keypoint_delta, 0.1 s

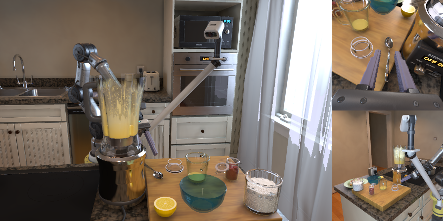R -53 365 798, 41 56 -72, -87 -1 -50, 30. Camera 464, 0 25 97, 100 -1 0

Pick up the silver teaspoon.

R499501500496500496508500503
